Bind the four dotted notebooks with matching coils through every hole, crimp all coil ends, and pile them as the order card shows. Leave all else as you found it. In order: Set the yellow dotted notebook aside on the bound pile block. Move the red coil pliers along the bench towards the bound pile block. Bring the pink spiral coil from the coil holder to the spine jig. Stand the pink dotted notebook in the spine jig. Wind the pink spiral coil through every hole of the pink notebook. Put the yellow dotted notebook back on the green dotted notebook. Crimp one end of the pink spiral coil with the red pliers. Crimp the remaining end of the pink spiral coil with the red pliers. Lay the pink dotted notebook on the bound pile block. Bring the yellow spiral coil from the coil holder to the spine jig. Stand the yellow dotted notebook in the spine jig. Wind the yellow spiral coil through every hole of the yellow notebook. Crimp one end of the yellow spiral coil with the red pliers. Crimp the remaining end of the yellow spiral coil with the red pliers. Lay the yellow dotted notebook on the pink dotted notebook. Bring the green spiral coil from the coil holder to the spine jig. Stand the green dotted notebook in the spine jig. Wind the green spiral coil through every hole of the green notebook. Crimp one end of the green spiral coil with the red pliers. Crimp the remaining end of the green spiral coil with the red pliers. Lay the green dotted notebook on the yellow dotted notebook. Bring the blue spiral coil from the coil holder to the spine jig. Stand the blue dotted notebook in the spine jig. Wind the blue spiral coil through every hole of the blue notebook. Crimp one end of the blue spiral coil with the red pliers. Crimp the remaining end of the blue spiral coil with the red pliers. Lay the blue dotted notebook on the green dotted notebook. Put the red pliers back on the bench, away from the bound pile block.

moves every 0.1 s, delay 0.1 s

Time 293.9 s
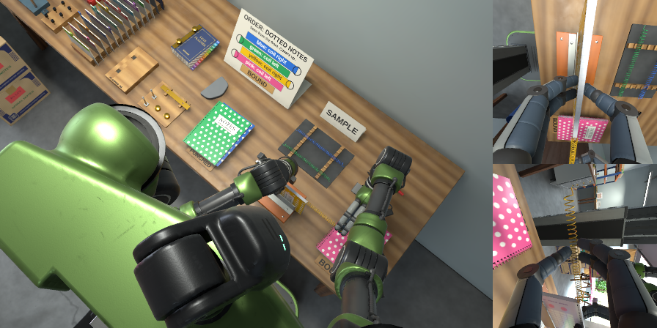C570 R567791308439528426479404482008t500487645i512512647m488512646e561732273 L524796343499600501568500574002t500517643i512498645m488498645e435743291

Lt500500501i500501500m500501500
Lt500501500i500499500m500499500
Lt500503500i500497500m500497500
Lt500503499i500496499m500496499
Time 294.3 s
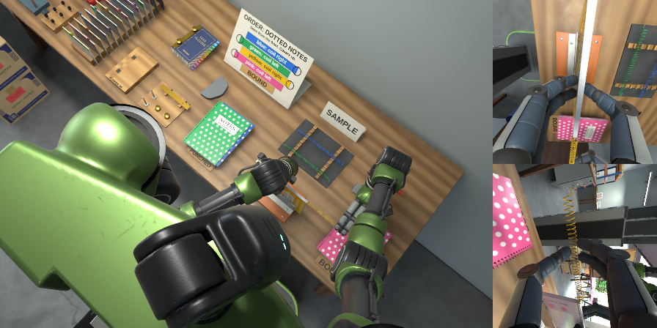C570 R567791308439528426479404482008t500486645i512511647m488512646e561732273 L524796343499600501568500574007t500520644i512496646m488496646e435743291

Lt500509500i500487500m500487500
Ri500496498m500496498 Lt500509501i500484501m500483501
Lt500505501
Rm500497499 Lt500500501i500492501
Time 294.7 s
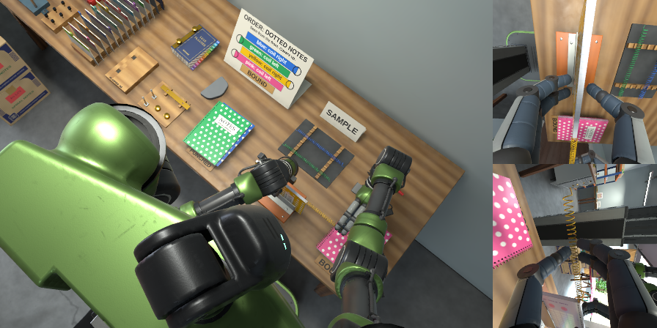C570 R567791308439528426479404482008t500486645i512511646m488512645e561732273 L524796343499600501568500574029t500528644i512482646m488482646e435743291

Rt500505498m500496499 Lt500496501
Rt500506498 Lt500495501i500498500
hold
L506498495t500498500
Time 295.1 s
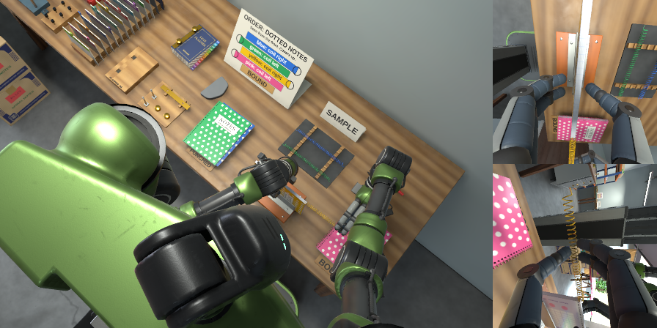C570 R567791308439528426479404482008t500486645i512512646m488512646e561732273 L524796343499600501568500574028t500524646i512479646m488478647e435743291

Rm500495498 L517494487
L530490477
L542486468500500499500
R500500499 L548488462500499498500
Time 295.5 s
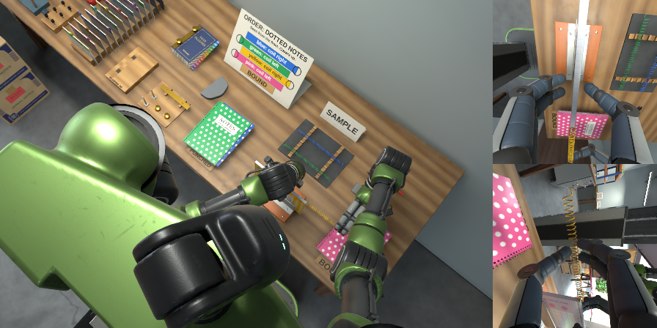C570 R567791308439528426479404482008t500486645i512512646m488512646e561732273 L532793337499600501568500574028t500523645i512478646m488478647e439744296

R501500498 L550492457499498496500
L543497459503497491500
R501499497 L531499466511497485500
R501499497 L518501477519497479500
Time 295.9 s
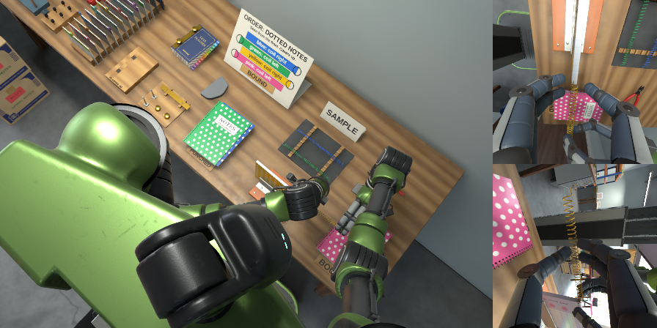C570 R568792308439528426479404482008t500486645i512512646m488512646e561732273 L547792324507600505565491575028t500523645i512478646m488478647e446745300

R501499497 L507501485524498476500
R500499497 L501501491526499475500
L499502494527500475500
R500500499 L499503495528499475500
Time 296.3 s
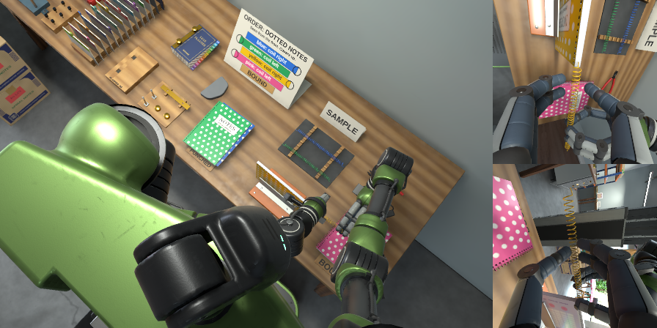C570 R568791307439528426479404482008t500486645i512512646m488512646e561732272 L549792321532589533556454569028t500523645i512478646m488478647e437744304

L500503495528499475500
L500502495529499474500
L500502495529499475500
L500502495529499475500
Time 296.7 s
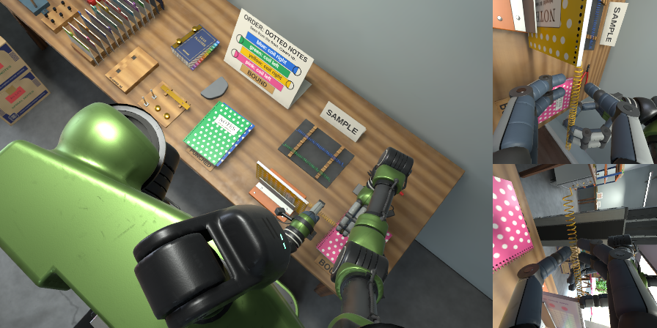C570 R568792308439528426479404482008t500486645i512512646m488512646e561732273 L550793321553561559537421548028t500523645i512478646m488478647e437744307

L501502494528499475500
L501502495526499477500
L501501496522500480500
L500501497516500486500
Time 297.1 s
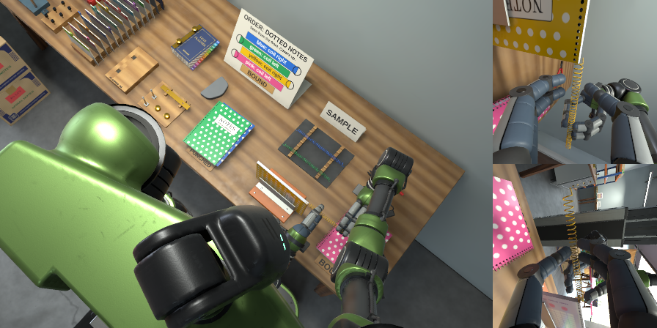C570 R568792307439528426479404482008t500486645i512512646m488512646e561732272 L550793320564524573513403521028t500523645i512478646m488478647e449746303

hold
hold
L499500499
hold
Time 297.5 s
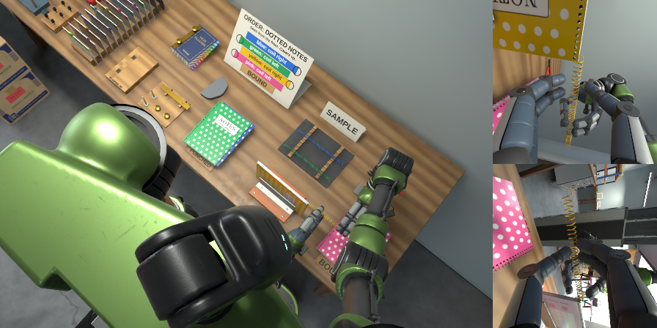C570 R568792307439528426479404482008t500486645i512512646m488512646e561732272 L551793319565514574506401513028t500523645i512478646m488478647e453746301

hold
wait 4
R499499498
hold
hold
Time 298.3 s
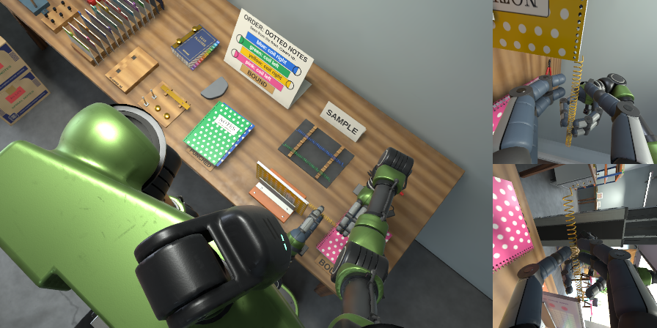C570 R568792307439528426479404482008t500486645i512512646m488512646e561732272 L551793319565514574506401513028t500523645i512478646m488478647e453746301

hold
L500499497501500500500
L500498495502500501500t500496500i500504500m500504500
Lt500490500i500510500m500505500
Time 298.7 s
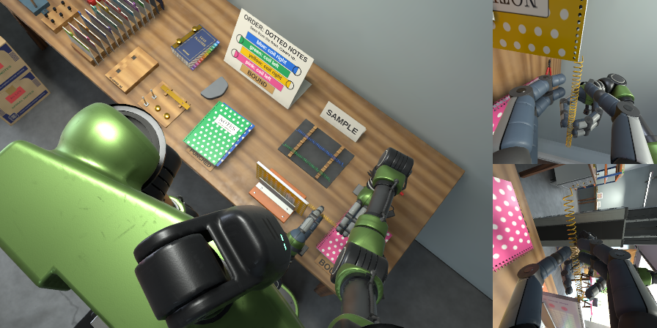C570 R568791307439528426479404482008t500486645i512512646m488512646e561732272 L551793319565514575507401513027t500522645i512479646m488479647e454746301

Lt500495500m500505500
Lt500495500i500505500m500505500
Lt500497500i500503500m500505500
Lt500499500i500501500m500501500
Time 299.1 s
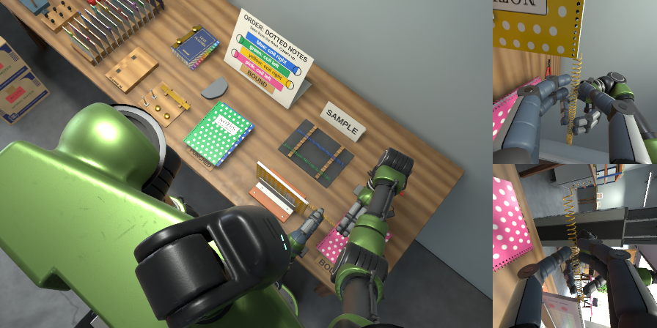C570 R568791307439528426479404482008t500486645i512512646m488512646e561732272 L551792318565514575507401512013t500515645i512486647m488485647e454746301

Lt500496499i500504499m500502499
Lt500493496i500507497m500504497
Lt500491495i500508496m500506497
Lt500492496i500508497
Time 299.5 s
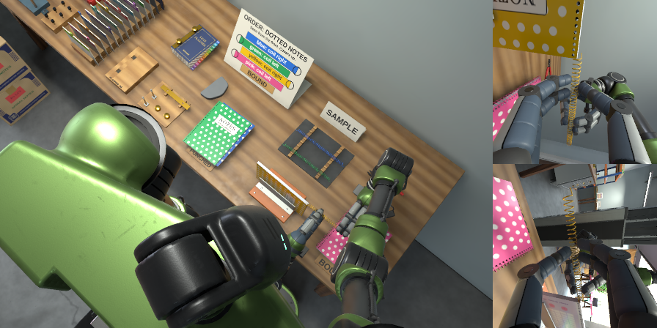C570 R568791307439528426479404482008t500486645i512512646m488512646e561732272 L551792318565514575507401512008t500513644i512487646m488487645e454746301

Lt500490496i500511496m500508498
Lt500487495i500513496m500510497
Lt500486494i500514495m500511496
Lm500510496
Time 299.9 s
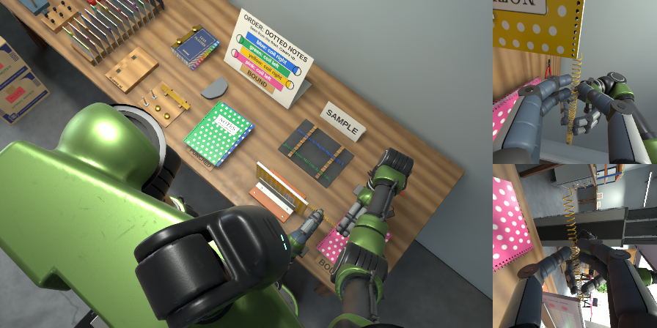C570 R568791307439528426479404482008t500486645i512512646m488512646e561732272 L551792318565514575507401512007t500512644i512488646m488488645e454746301

Lt500488495i500513495m500509497
Li500512495m500508497
Lt500489496i500511496
Rt500503499i500498500m500497499 Lt500490496m500507497
Rt500499500i500499500m500499500
Rt500498500i500501500m500502500 Lt500491496i500510496
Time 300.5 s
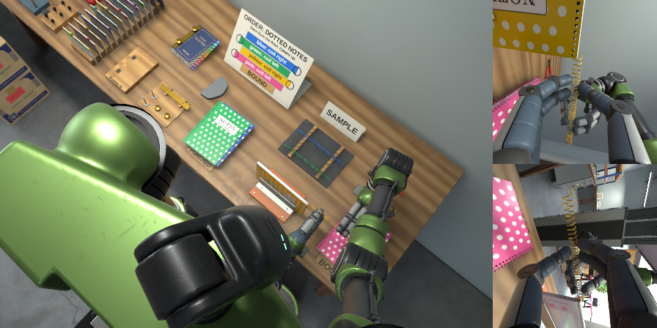C570 R568791307439528426479404482009t500486645i512512647m488512646e561732272 L551792318565514575507401512007t500512644i512488646m488488646e454746301

Rt500497500i500503500m500503500 Lt500491497m500506498
Rt500496500i500504500m500504500
Rt500494500i500507500m500506500 Lt500492497
Ri500506500m500506500
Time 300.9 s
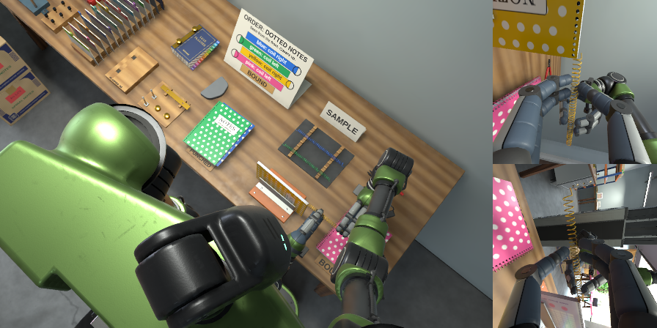C570 R568792307439528426479404482017t500482645i512516647m488516646e561732272 L551792318565514575507401512008t500512644i512488646m488487646e454746301

Ri500505500
Li500509497m500506498
Rt500499500 Lt500493498
R500499498503500497500 L500499500495500505500
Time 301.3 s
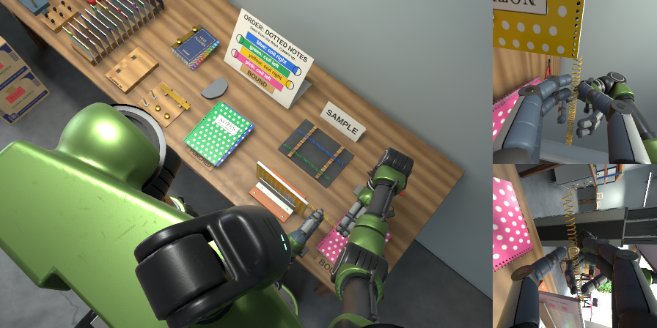C570 R568791307439528426479404482025t500478645i512521647m488520646e561732272 L551792318565514575507401512008t500512644i512488647m488487646e454746301

R501498497509500493500 L500497501485501514500m500505498
R501498494516500487500 L500495501475501523500t500494497i500508496
R502497492522500481500 L499494501470501529500t500494498i500507497
R502497490526500478500 L500493500468501530500t500495498m500504498
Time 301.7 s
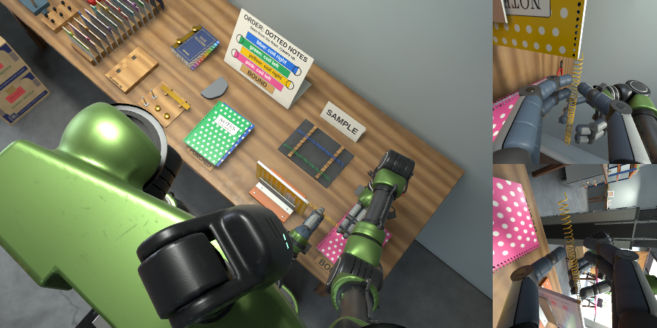C570 R569792306443546431467411468025t500478645i512521647m488521646e556738262 L551792319559544568528410534008t500513645i512488646m488487646e443745306

R502496490528500476500 L501493501467502531500t500494498
R503496490529500476500 L502494501466502530500
R504497490529500476500 L503494502466502530500m500505498
R504497489529500476500 L504495502467501530500t500493497i500508497
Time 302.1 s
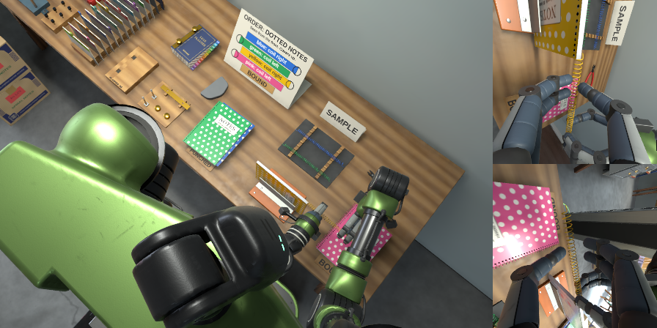C570 R571792304461579453446439442025t500478645i512521647m488521646e545744243 L551792319536583542555444562008t500513645i512488646m488487646e438744305

R503498489529500476500 L504496502467501531500m500506498
R502498489529500476500 L504497502467502531500
R502499489528500477500 L504498502466502532500t500492497
R502501491524500480500 L504499502466502531500
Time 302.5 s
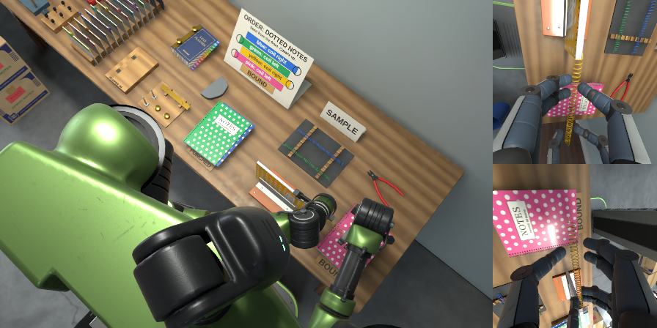C570 R573792301486597483434478428025t500478645i512521647m488521646e534745220 L551792320504600506566493574008t500513644i512488646m488487646e452746301

R503506493518500485500 L504500502466502532500
R504511496511500490500 L504501503467502531500
R505516498506500495500 L504501504467501531500
R504516500t500505500i500495500m500496501 L503502504467501531500
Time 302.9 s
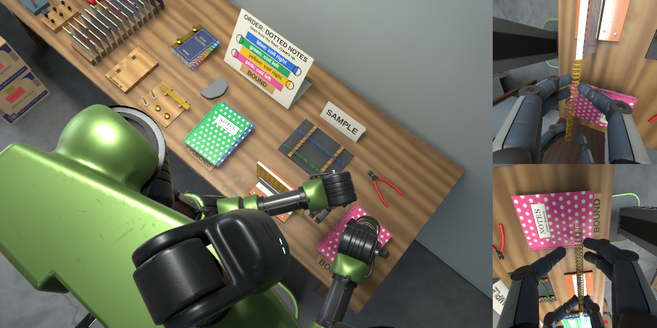C570 R574795299500600499433499426026t500478645i512521647m488521646e529743207 L552792320468590469561544566008t500512644i512488646m488487646e476743306

R502511500 L503502504467500532500
R500505500t500505500i500494500m500496500 L502502503469500530500
Rt500505500i500494500m500494500 L501502502473500525500
Rt500505500i500494500m500494500 L500503501477500521500
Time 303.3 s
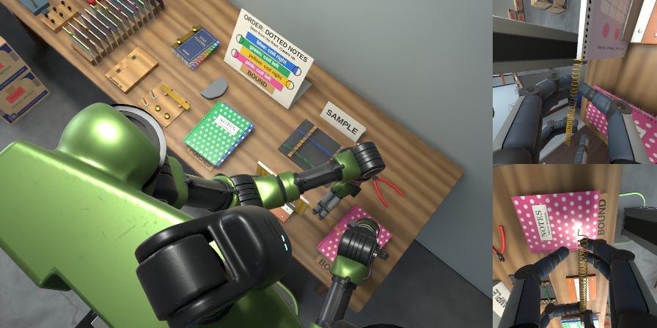C570 R575798300500600500433500426015t500483645i512515647m488516647e529743207 L553792321442556442538582542008t500512644i512488646m488487646e498734317

Rt500505500i500494500 L499503501481500518500
Rt500505500i500494500m500494500 L498501500487500512500
Rt500505500i500494500m500494500 Lt500495498i500507497m500505498
Rt500505500i500494500m500494500 Lt500498499i500502499m500502499
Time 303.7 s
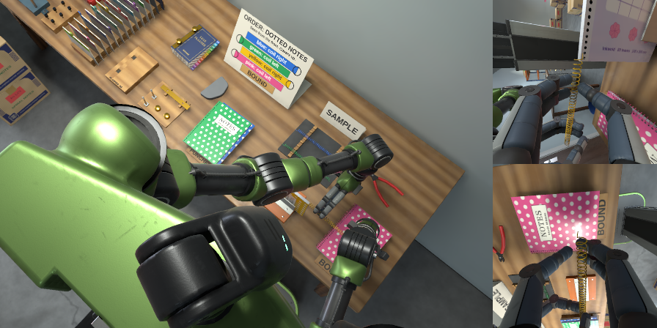C570 R575798300500600500433500426002t500489646i512508647m488510647e529743207 L553792321434535433524594525008t500513644i512488646m488487646e511723323

Rt500505500m500494500 Lt500501500i500499500m500499500
Rt500504498i500496498m500496498 Lt500502500i500498500m500498500
Rt500511495i500491496m500491496 L498500500t500503500i500497500m500496500
Rt500518490i500485492m500486492 Lt500504500i500496500m500495500
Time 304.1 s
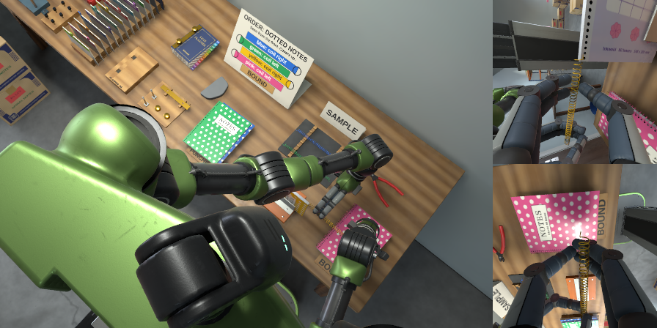C570 R575798300500600500433500426000t500495644i512503646m488504646e529743207 L553792320434535433524594525012t500515645i512486646m488485646e511724323

Rt500519489i500484492m500485492 Lt500506500i500493500m500495500
Rt500511495i500490496m500490496 Lm500496501
Rt500504499i500496499m500496499 Lt500504501
Rt500498501i500501500m500501501
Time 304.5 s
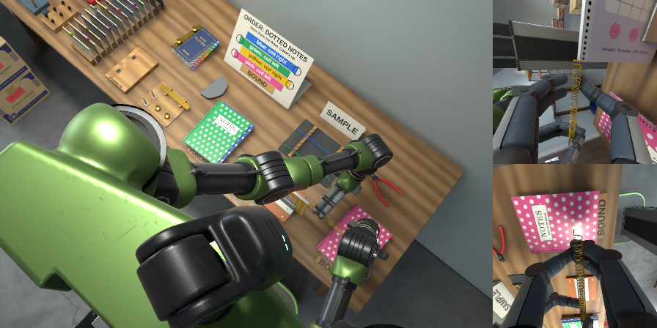C570 R575798300500600500433500426000t500497644i512502646m488502646e529743207 L553792321434535433524594526024t500521645i512480646m488480646e511723323

L499499499501500499500m500499500
Rt500499500 L499499499506500494500
Rt500504498i500496498m500496498 L498498499513500489500
Rt500513493i500489495m500490495 L497496498517500484500
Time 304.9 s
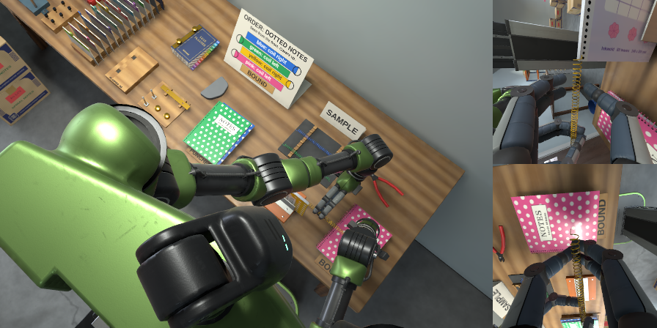C570 R575798300500600500433500426000t500495644i512503646m488503646e529743207 L553793321436542435529591531026t500522646i512479646m488479646e506728321

Rt500521488i500483491m500483491 L496495497522500480500
Ri500483491 L496495496526500475500
L496495496530500471500
L496495495532500469500
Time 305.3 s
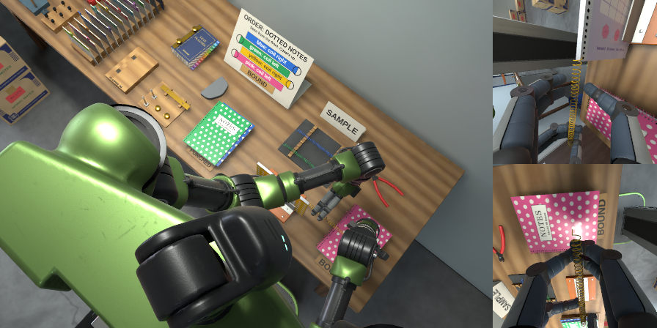C570 R575798300500600500433500426000t500499642i512501645m488501645e529743207 L552792320452573452550568554026t500522646i512479646m488479646e488739311

Ri500485492 L496495495533500469500
Rt500516490 L495496495533500469500
L495496495533500469500
L495497495533500469500
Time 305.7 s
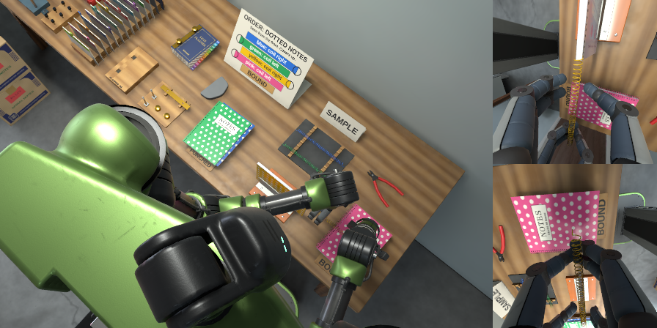C570 R575798300500600500433500426000t500499642i512501645m488501645e529743207 L552792320483598486566522572026t500522646i512479646m488479646e465745302

Rt500517490 L495498495533500469500
L495500495533500469500
L495501495533500469500
L495502495533500469500
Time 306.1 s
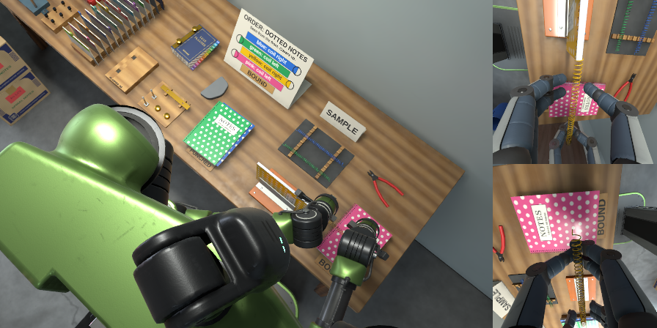C570 R575798300500600500433500426000t500499642i512501645m488501645e529743207 L551791319518595525564470571026t500522646i512479646m488479646e444745302

L496503495534501468500
L497504496534501468500
L498504496534501468500
L499504496534501468500
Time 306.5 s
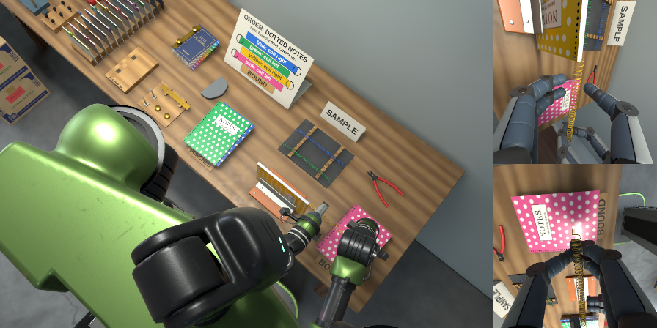C570 R575798300500600500433500426000t500499642i512501645m488501645e529743207 L550792319547567557545426550026t500522646i512479646m488479646e439744307

L500503496534501468500
L500504496533501469500
L500502496527501474500
L500501497516501484500
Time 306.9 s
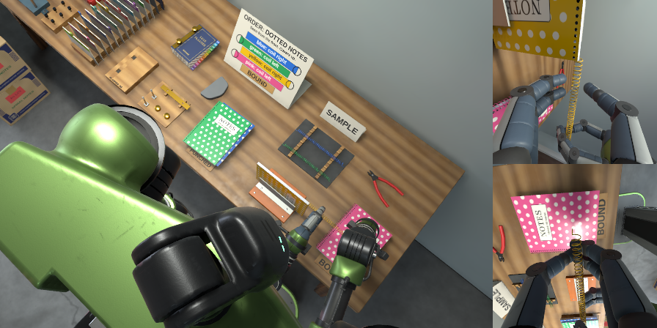C570 R575798300500600500433500426000t500499642i512501645m488501645e529743207 L551793318564522574515402516026t500522646i512479646m488479646e450746303

hold
hold
hold
hold
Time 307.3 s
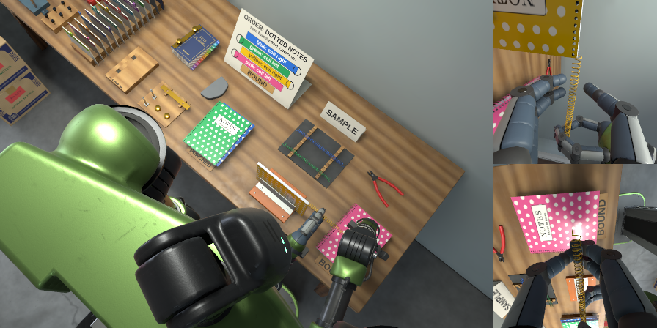C570 R575798300500600500433500426000t500499642i512501645m488501645e529743207 L551793318565513574509401510026t500522646i512479646m488479646e454746301

hold
hold
hold
hold
hold
